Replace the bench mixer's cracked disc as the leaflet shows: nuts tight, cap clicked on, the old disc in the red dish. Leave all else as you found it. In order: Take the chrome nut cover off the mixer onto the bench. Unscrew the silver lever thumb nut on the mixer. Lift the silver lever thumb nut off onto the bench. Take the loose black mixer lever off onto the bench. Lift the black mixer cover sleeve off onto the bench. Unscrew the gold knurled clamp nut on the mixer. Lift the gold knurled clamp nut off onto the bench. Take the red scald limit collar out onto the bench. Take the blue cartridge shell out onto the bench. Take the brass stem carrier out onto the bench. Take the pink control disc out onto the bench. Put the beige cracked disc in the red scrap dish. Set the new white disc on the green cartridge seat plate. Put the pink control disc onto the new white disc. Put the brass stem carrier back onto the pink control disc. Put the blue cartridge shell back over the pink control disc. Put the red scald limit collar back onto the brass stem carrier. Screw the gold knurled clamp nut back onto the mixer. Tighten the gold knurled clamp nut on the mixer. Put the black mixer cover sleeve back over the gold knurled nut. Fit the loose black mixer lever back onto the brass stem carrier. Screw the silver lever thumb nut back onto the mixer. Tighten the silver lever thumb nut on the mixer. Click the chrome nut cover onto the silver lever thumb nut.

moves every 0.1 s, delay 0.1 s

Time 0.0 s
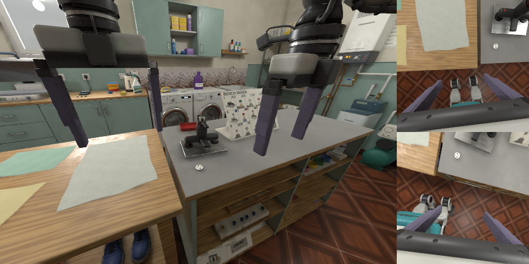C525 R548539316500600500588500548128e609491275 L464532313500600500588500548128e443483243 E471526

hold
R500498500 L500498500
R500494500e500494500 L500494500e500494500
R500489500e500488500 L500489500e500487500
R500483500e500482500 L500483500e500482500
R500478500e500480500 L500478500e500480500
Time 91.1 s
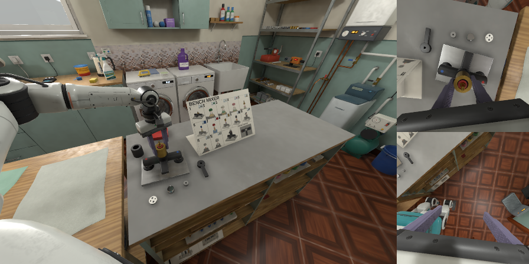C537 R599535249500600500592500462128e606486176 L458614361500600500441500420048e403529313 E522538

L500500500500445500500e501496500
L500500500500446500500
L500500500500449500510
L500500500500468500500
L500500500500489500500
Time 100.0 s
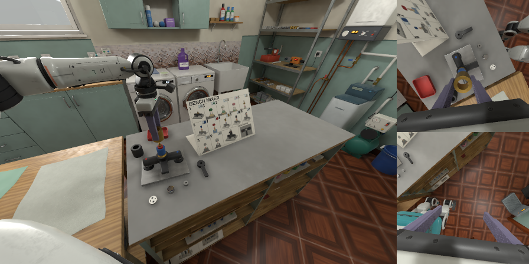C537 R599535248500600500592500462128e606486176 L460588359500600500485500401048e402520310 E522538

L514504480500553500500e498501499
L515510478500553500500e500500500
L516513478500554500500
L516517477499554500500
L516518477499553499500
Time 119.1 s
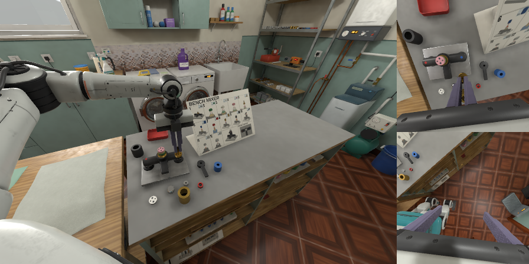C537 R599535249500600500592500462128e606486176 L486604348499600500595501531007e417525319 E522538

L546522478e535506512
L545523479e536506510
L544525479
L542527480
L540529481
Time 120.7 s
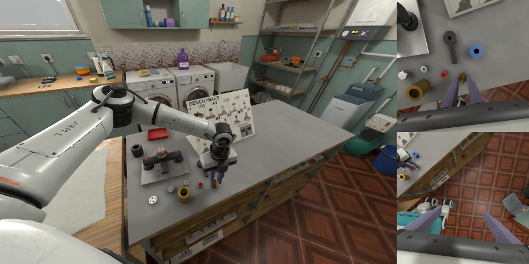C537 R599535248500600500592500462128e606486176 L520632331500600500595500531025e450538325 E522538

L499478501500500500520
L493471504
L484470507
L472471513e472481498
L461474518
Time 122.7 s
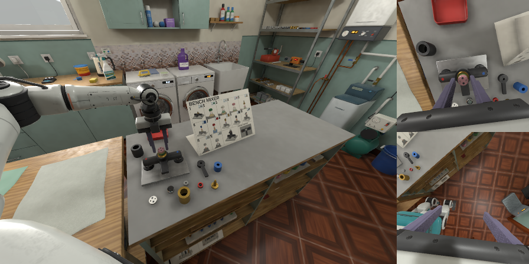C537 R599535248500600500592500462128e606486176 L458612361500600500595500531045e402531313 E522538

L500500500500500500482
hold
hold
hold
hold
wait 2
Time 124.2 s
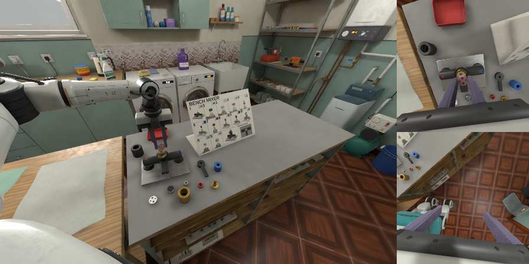C537 R599535249500600500592500462128e606486176 L462605360500600500595500531031e404528313 E522538

L541500490
L547506488
L547511488
L547513488
L547514488
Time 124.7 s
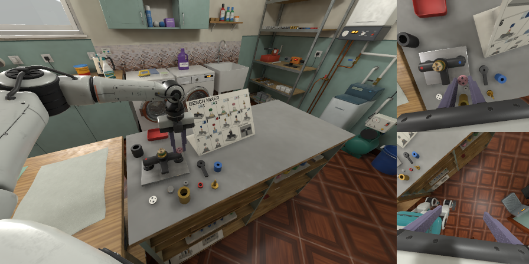C537 R599535248500600500592500462128e606486176 L486609353499600500595501531031e421527321 E522538

L547516488e537503510
L546517489e539504508
L545518489
L545519489
L544521489
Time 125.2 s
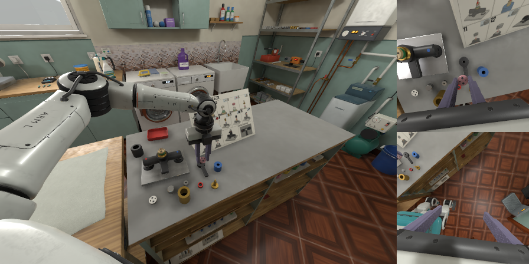C537 R599534249500600500592500462128e606486176 L512618347499600499595501531031e443531325 E522538

L544522489
L543525489
L539527490
L529528493
L519526496
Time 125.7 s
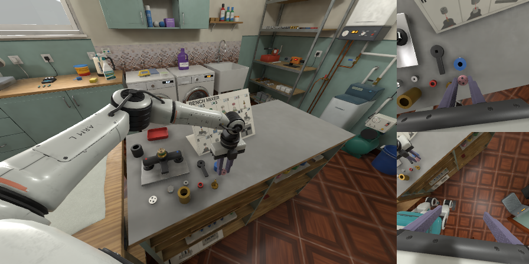C537 R599535249500600500592500462128e606486176 L533632341499600499595501531031e465541323 E522538

L509520498
L503513499501500499514
L500506500
L499502500500500500500
hold
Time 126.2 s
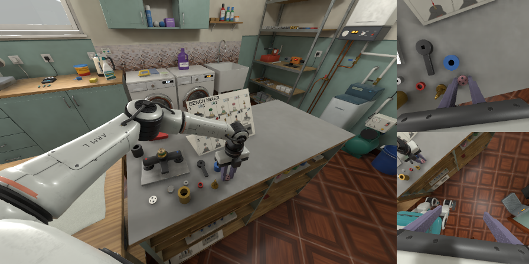C537 R599535249500600500592500462128e606486176 L536639341500600500595500531039e467545322 E522538

hold
hold
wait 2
L499490501
L497478501
L487468503
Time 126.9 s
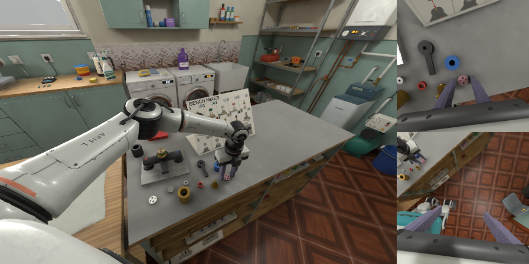C537 R599535248500600500592500462128e606486176 L535634341500600500595500531045e466543322 E522538

L475464506e473475507
L465465509e463473506
L459469511
L455473511
L454476511
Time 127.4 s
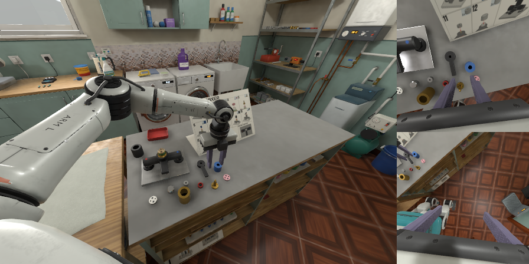C537 R599535248500600500592500462128e606486176 L516616346501600501595499531045e445531325 E522538

L453479512
L451481512
L451483513
L450485513
L449488513e462495487
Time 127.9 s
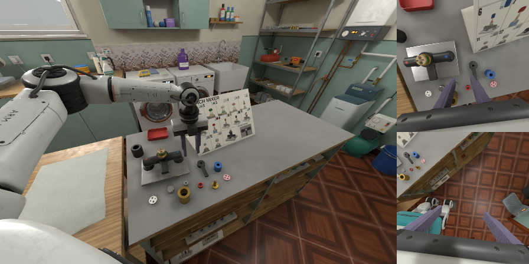C537 R599535248500600500592500462128e606486176 L489606353501600500595499531045e421527321 E522538

L449492513e465497486
L449496513e468501486
L450502512
L459513510
L471522507
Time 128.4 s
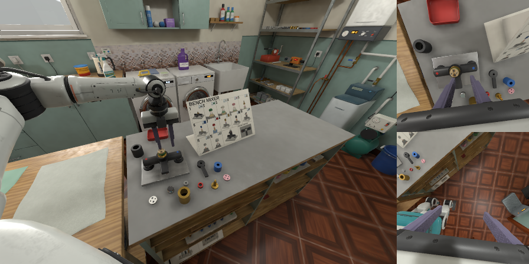C537 R599535249500600500592500462128e606486176 L462606360501600500595499530045e404528313 E522538

L485523504
L495519502
L499511500
hold
hold
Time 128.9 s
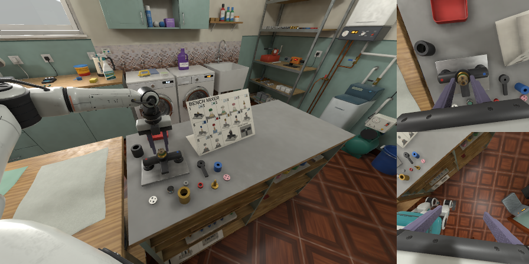C537 R599535249500600500592500462128e606486176 L458614361500600500595500531045e402532313 E522538

L501500501500500500483
hold
L500500500
hold
hold
hold
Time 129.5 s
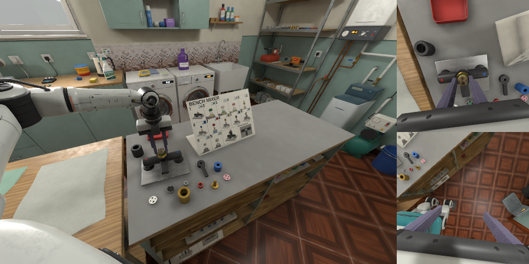C537 R599535248500600500592500462128e606486176 L458614361500600500595500530031e402532313 E522538

hold
L500499500500500500495
hold
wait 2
L500491500
L500480500
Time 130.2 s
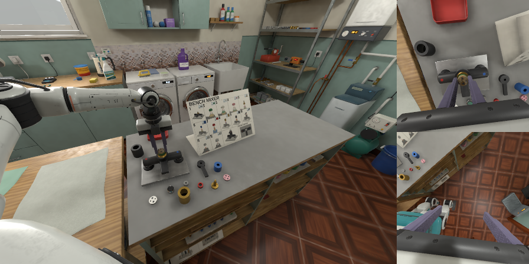C537 R599535248500600500592500462128e606486176 L458614361500600500595500530031e402531313 E522538

L500473500
L500472502
L495480510503500501500
L490489521506500502500e502493500
L483499534508500503500
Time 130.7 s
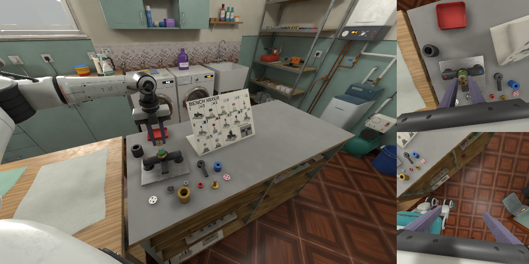C537 R599535249500600500592500462128e606486176 L457601364499600503595500530031e402527312 E522538

L479506545510500503500
L477512550511500504500
L476514552513500504500
L476516551514500504500
L476518550514500505500
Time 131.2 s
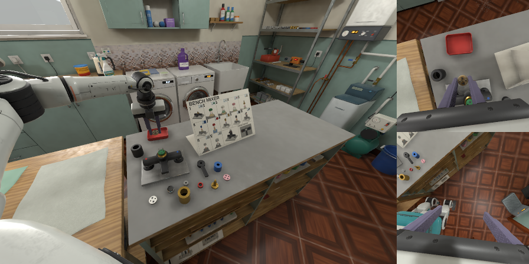C537 R599535249500600500592500462128e606486176 L445606389493597522595500531031e406530315 E522538

L477520550514500505500
L478522549514500504500
L479525544513501504500
L482527538511501504500
L488524526510500503500
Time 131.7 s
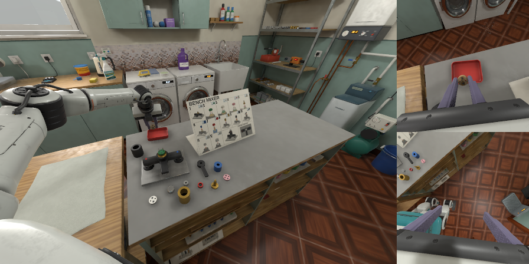C537 R599535248500600500592500462128e606486176 L433618415486589544595500530031e414539319 E522538

L494518514508500502500e505507502
L498510506505500501500
hold
hold
hold
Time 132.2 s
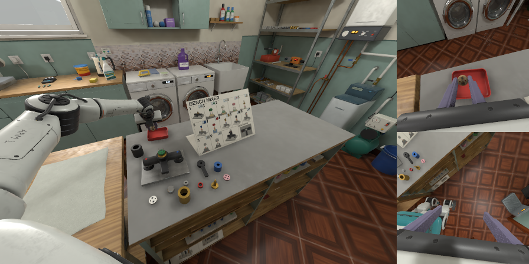C537 R599535249500600500592500462128e606486176 L430624420483584552595500531031e416541320 E522538

L500506502
L500513504
L500520504
L500523502
L500519500
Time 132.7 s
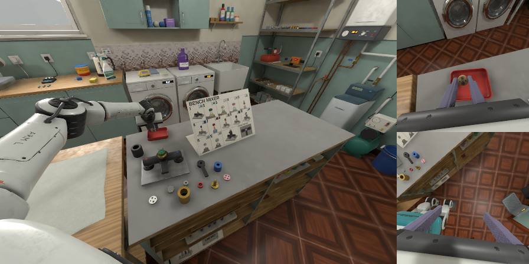C537 R599535248500600500592500462128e606486176 L430631422483584552595500531031e420546321 E522538

L500512500500500500510
L500506500500500500509
hold
hold
hold
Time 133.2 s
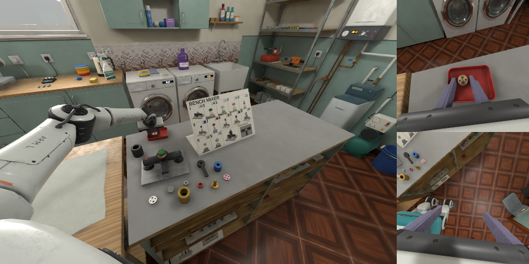C537 R599535249500600500592500462128e606486176 L431636422483584552595500531040e421549321 E522538

hold
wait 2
L500489500
L500477499500500500505
L501464493499500500500
L503458484497499499500
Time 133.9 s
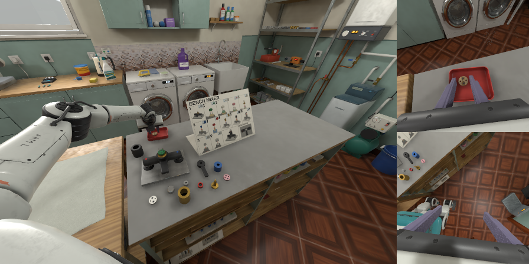C537 R599535248500600500592500462128e606486176 L431629421483584552595500531040e416543320 E522538

L507459472495498498500
L509466461494498498500
L511473453493497498500
L511479449492497498500
L512483447492497497500
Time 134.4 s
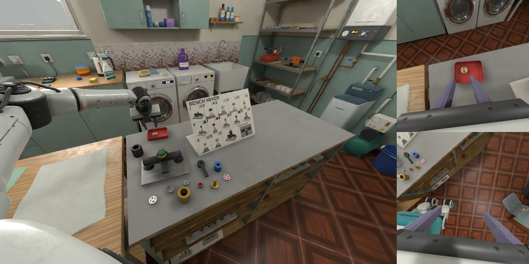C537 R599535249500600500592500462128e606486176 L435610402484589543594500534045e402531312 E522538

L513487445491497497500
L513490444490496497500e485492487
L514493444490496496500
L514496443490496496500
L514498443490496496500
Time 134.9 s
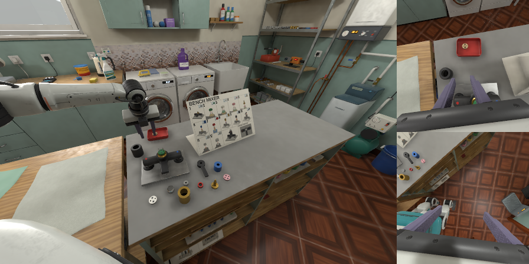C537 R599535249500600500592500462128e606486176 L442603372488595528592499540045e392529305 E522538

L514500442490497496500
L514503442490497496500
L513506443491496496500
L513509444491496496500e493501492
L514514445492497496500
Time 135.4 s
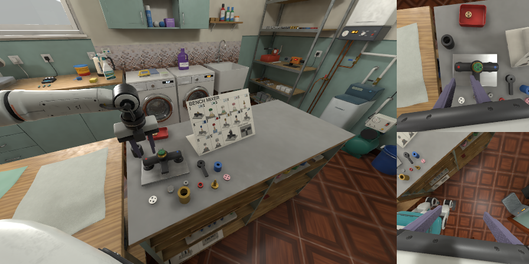C537 R599534249500600500592500462128e606486176 L449604341494599513589500546045e386531299 E522538

L514519447493498496500
L511528453493498497500
L509536461494498497500
L506543476496499498500
L503545490497499499500
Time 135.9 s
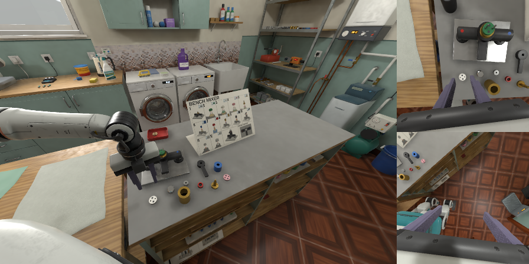C537 R599535248500600500592500462128e606486176 L455619316499600502587500549045e385536298 E522538

L501536497
L500523500
L500511500
hold
L500500500
